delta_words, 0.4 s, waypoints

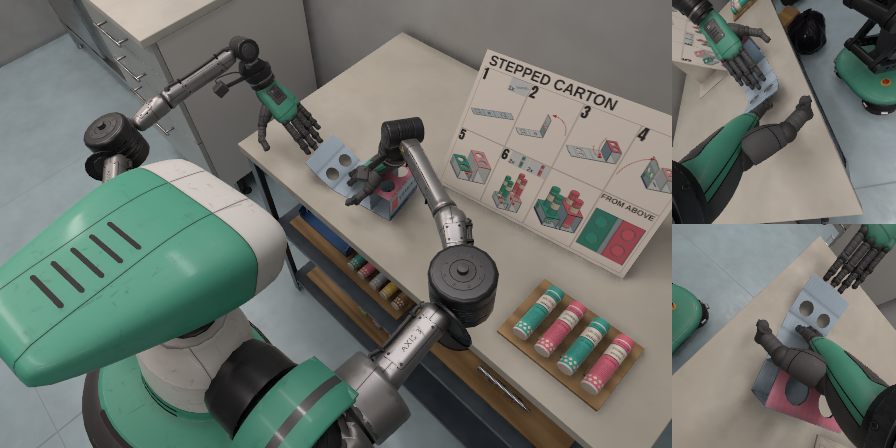R 24 859 654, 25 94 -22, -68 33 66, 66, tips 90 72 72, 27 145 96, 4 161 92, -18 146 96, -39 124 84. L -226 828 852, -20 97 14, -80 -24 56, 63, tips 90 -72 73, 26 -143 97, 6 -157 99, -18 -147 96, -39 -125 83. Base. Camera 878, -8 82 57, 99 10 0

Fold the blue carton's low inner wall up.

R left 3 up 3 away 1 tipnear 4 tipright 2 close 18t500500500i501498502m502485518r501495507l500500499 L left 12 down 34 away 11 tipnear 1 tipright 1 open 1t500500500i500500500m496498497r500500499l500500500 B500500500
